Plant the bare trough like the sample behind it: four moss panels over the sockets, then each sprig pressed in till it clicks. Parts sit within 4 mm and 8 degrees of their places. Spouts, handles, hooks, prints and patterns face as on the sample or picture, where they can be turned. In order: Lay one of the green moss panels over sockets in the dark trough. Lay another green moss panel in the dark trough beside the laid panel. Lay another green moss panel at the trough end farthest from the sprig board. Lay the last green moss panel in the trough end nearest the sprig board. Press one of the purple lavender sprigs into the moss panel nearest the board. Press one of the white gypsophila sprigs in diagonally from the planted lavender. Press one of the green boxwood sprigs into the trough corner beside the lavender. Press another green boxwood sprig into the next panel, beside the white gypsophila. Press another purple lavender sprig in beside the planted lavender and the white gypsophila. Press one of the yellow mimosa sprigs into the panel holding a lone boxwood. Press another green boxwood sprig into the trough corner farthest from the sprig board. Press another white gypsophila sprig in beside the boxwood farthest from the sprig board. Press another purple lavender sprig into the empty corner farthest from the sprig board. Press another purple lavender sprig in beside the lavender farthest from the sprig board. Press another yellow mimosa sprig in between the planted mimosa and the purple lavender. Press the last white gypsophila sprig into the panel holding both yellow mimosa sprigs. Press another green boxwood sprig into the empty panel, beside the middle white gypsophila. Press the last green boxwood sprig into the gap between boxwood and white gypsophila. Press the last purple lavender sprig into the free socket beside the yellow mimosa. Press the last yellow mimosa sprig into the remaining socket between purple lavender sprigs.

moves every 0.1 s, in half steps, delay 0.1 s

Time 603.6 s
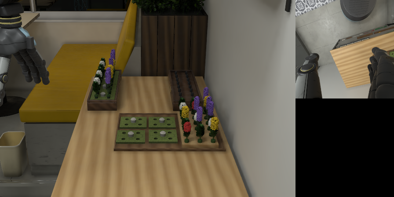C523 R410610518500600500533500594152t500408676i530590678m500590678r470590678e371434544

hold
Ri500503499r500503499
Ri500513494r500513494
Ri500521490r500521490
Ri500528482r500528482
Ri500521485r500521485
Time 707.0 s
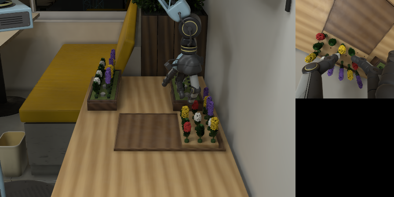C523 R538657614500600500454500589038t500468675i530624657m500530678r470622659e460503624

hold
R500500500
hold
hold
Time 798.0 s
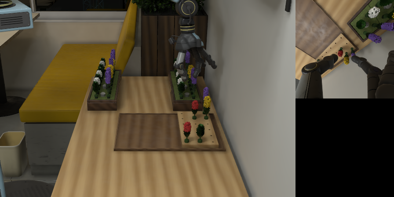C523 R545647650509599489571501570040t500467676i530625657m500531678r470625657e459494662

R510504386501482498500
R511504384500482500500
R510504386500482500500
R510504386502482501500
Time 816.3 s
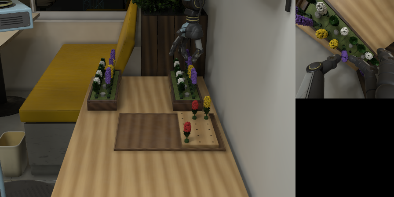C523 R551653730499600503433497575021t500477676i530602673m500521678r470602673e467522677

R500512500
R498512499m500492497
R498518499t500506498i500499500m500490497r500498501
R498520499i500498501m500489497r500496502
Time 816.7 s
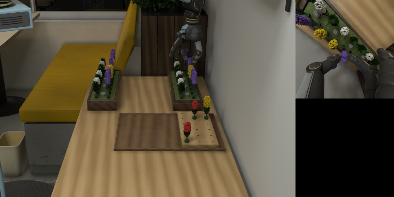C523 R551655730500600503433497575020t500477676i530602673m500520677r470601673e467523677

Rt500508497i500497501m500488496r500495502
Ri500495502m500487496r500495502
R497502501t500509497m500485495
R497494501i500496502
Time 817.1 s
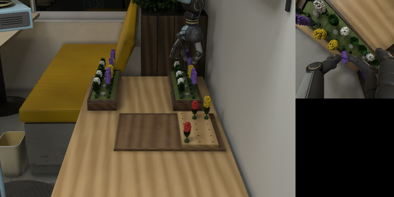C523 R551655730499600503433497575020t500477675i530597675m500520677r470596675e468523677

R499494502r500499501
R500494500t500507498m500490497r500498501
Rt500508498m500489497r500499501
Rt500509497m500487496
Rt500510497m500486495
Rt500505498m500493497
R500498500t500500499m500501500
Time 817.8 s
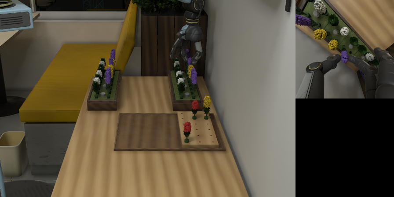C523 R551655730499600503433497575022t500476676i530595676m500521678r470595677e467523677

Rt500499500
Rt500499500m500501500
R499492502t500499500m500501500
R498482499t500499500
R500466491t500497500m500503500
R502454476500504500500t500493500i500510495m500507500r500510495
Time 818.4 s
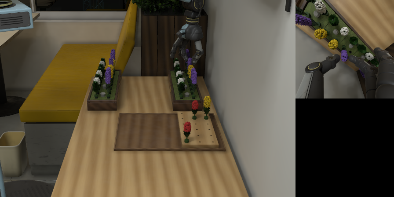C523 R551653730499600503433497575025t500474676i530595676m500522678r470595677e467522677

R506456448500508500500t500494500i500517491m500507500r500517491
R510468418499514502500i500520488r500522486
R512482394499518502500i500516489r500519486
R514492386499518502500i500514490r500512491
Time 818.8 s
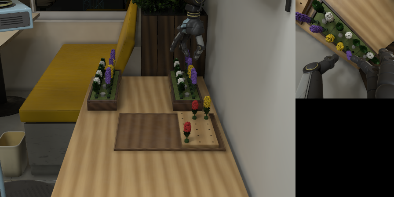C523 R552645718499600503439497579038t500468676i530612667m500529678r470612667e466513668

R514498383498518499500i500510492r500509493
R513502385498520499500i500507494r500505496
R514502386498520499500
R514500386499518502500
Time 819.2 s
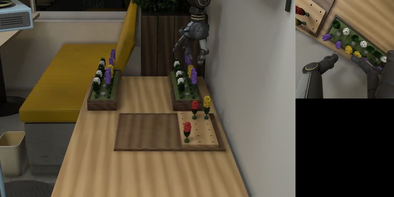C523 R555645695500600502450498586038t500468676i530623658m500529678r470624658e466510656

R515502384497518501500r500501499
R514502383497518501500
R514502386498520499500
R514504386500520500500
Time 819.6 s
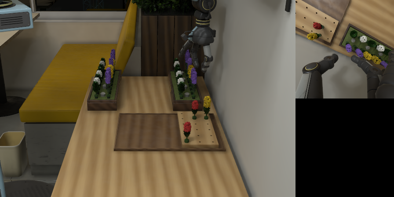C523 R558645672500600501461499592038t500468676i530624657m500529678r470624657e466510645

R514510386497518501500
R513518385497518501500
R512530399498516499500
R510550414500514500500
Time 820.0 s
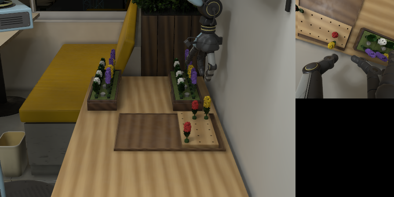C523 R561647649500600500474500596038t500468676i530624657m500529678r470625657e466514635

R508556442500510500500
R505550471498506499500
R501528489
hold
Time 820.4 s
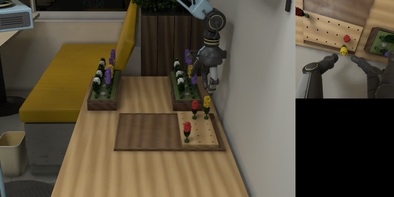C523 R563657639500600500480500598038t500468676i530624657m500529678r470625657e468522631

hold
hold
R499500502
hold
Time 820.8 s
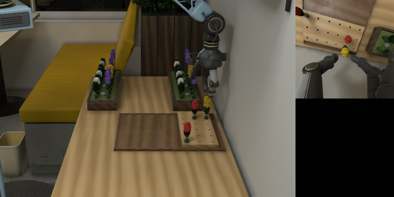C523 R562658638500600500479500598038t500468676i530624657m500529678r470625657e468522631

hold
hold
R501510503
R501522503
R501536503
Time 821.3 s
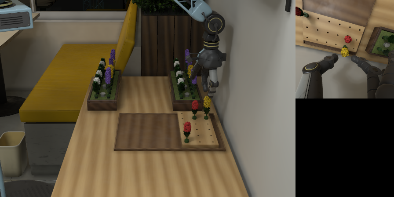C523 R562658638500600500479500598038t500468676i530624657m500529678r470625657e468522632

R500538500
R499534502
R500522500t500502500m500498500
R499514502t500506500m500494500
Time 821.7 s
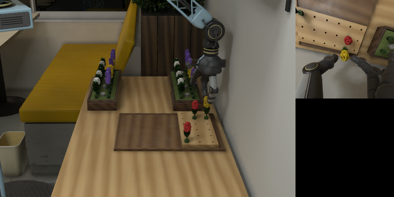C523 R562666639500600500479500598038t500468676i530624657m500529678r470625657e469528632

R500506500
Rt500506500m500494500
R500500500t500501499m500498499
Rt500504498i500498502m500492497r500498502
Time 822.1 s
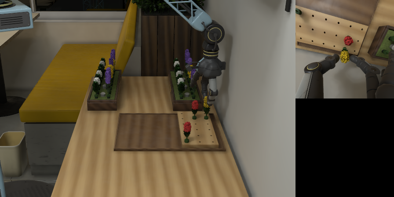C523 R563667639500600500479500598030t500472676i530624657m500525679r470625657e469529632

R500498500t500507497i500494505m500487495r500493506
R500486500t500510497i500493506m500485495
R499466502i500492506r500493506
R499436502i500492506r500492506
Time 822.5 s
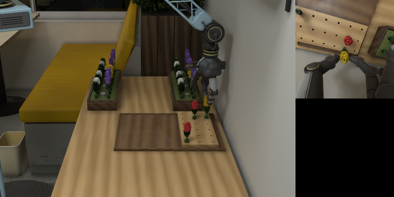C523 R563665639500600500479500598026t500474675i530618662m500523677r470618663e469527632

R498410503i500492506r500492506e483436490
R495392509500498500500i500492505r500492506
R487388518501494503500t500509498i500492505m500487496r500492505
R475394539501488503500i500492505
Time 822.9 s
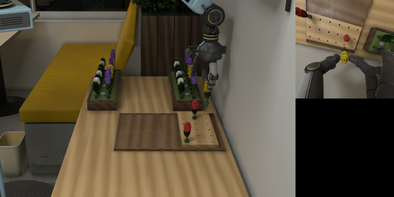C523 R561645640500600500478500598024t500475675i530608669m500522677r470609669e465512631

R466406559499484502500i500492505r500497502
R457428579500480500500i500492505r500496502
R455448594500476500500i500492504m500487496r500496502
R454470605501472503500r500497501
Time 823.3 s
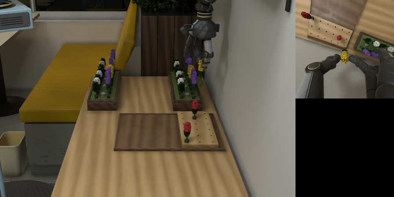C523 R554630655501600500465500594023t500475675i530599674m500522677r470603673e459496636

R460484611501472503500r500497501
R463492613501472503500t500508497i500497501r500496502
R469494616500470500500r500495503
R475494617500470500500r500495502
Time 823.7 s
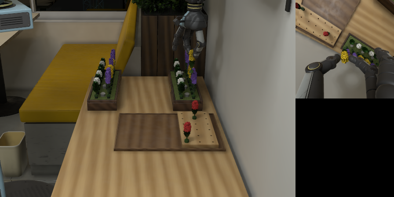C523 R546627677500600500447500585023t500476675i530595676m500521677r470599675e457490646

R482496616500470500500
R490494619502470501500
R494496619502470501500r500499500
R502494618500470500500
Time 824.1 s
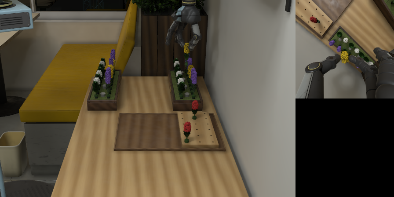C523 R544626698500600500432500574023t500476675i530594676m500521678r470595676e458491654

R508496620500470500500
R515496619500472500500
R521500616500472500500
R525506613501472498500
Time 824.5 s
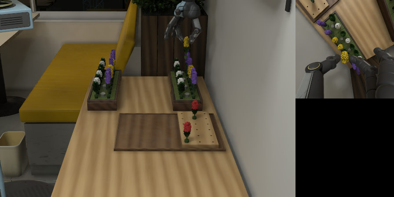C523 R545626722500600500419500558023t500476675i530594676m500521678r470595676e460497666

R526516604501474498500
R521536576501482498500
R515552546500488500500
R508574518
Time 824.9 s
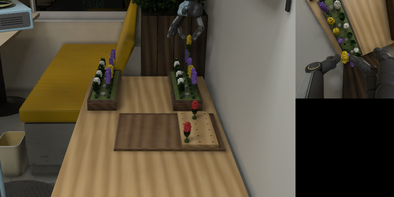C523 R550630740500600500411500545022t500476675i530594676m500521678r470595676e463510679

R503586506
R500576500
R501550498
R501520498
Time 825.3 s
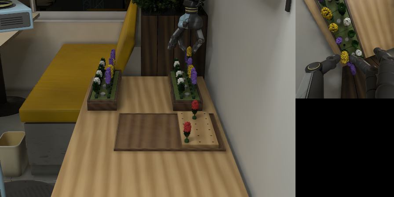C523 R551645742499600499410500543023t500475675i530594676m500522678r470595676e466523683

hold
hold
hold
hold
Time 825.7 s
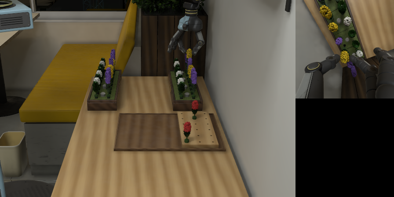C523 R550647742500600500410500543026t500474675i530594676m500523678r470595676e466524683

hold
hold
R499512502502500501500
R499526502505500503500
R498542499
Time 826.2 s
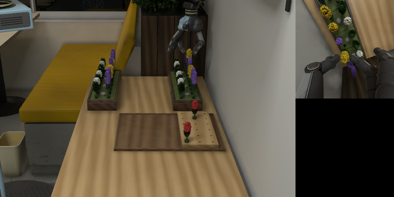C523 R550647742500600500410500543027t500474675i530594676m500524678r470595676e466524683

R501546498
R498540499
R499528502
R500518500
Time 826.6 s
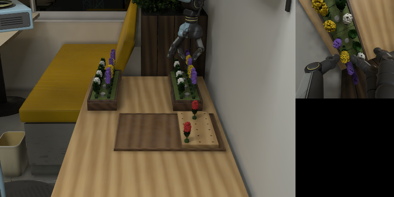C523 R550657742498600502410498543027t500474675i530594676m500524678r470595676e468532683

R500516500
R500512500
R500512500
R500512500
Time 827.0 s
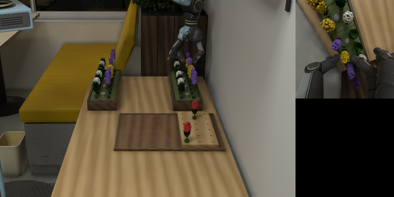C523 R550660742498600502410498543027t500474675i530594676m500524678r470595676e468533684

R498514499
R498514499
hold
R497504501
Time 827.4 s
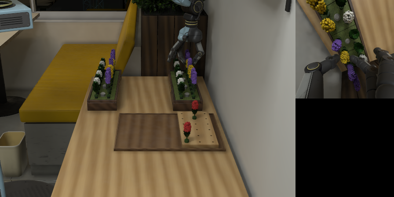C523 R551660742499600502410498543027t500474675i530594676m500524678r470595676e468534684

R497496501
R497494501
Rm500483494
hold
R500496500
hold
Rt500505499m500492498
R500498500t500499500m500499500
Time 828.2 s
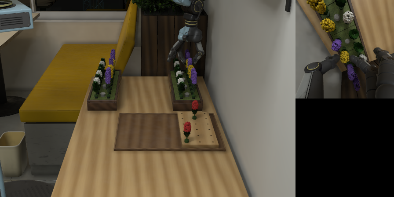C523 R550660742498600502410498543030t500472676i530594676m500525679r470595676e468533684

Rm500501500
hold
R498494499t500499500m500501500
R494484499
R485466494t500497500m500502500
R470446488t500494499i500510495m500507499r500510495
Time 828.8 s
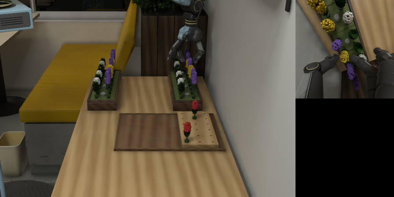C523 R550659742498600502410498543032t500470676i530594676m500526679r470595676e468532683

R452432479498500499500t500490499i500519489m500510499r500517491
R438426472t500489500i500520489m500512500r500517491
R427428467t500488500i500519487m500512500r500516489e473388459
R421432464499500502500t500489500i500514490m500511500r500514489e469394457
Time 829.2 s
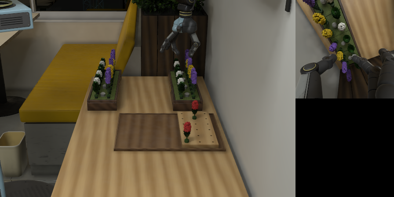C523 R540645737500600501410499543052t500461676i530612666m500536678r470611668e463508676

R422438467497500501500t500493500r500512491e465402464
R426446469i500505496e463414472
R439460474i500502498
R456478480
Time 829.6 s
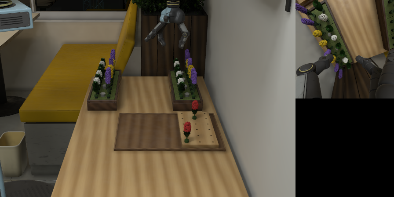C523 R525633731501600500410501543069t500453676i530623658m500545678r470625657e456490670

R476492489
R490500497r500501499
hold
hold
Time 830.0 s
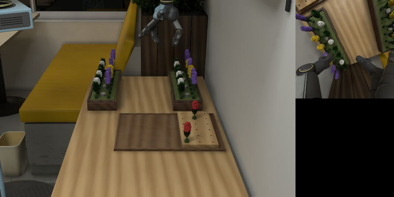C523 R520631729500600500410500543069t500453676i530625657m500545678r470624658e454487669

hold
hold
hold
hold
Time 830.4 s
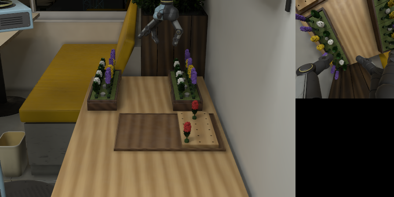C523 R521631729500600500410500543069t500453676i530625657m500545678r470623658e455488669

hold
hold
hold
hold
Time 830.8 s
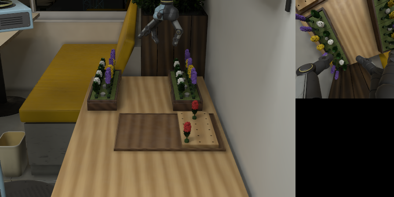C523 R521631729500600500410500543069t500453676i530625657m500545678r470623658e455488669

hold
hold
hold
hold
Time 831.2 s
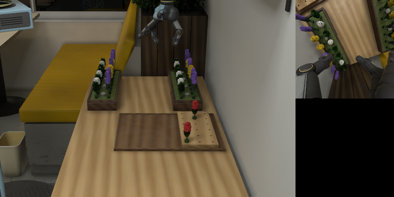C523 R521631729500600500410500543069t500453676i530625657m500545678r470623658e455488669

done
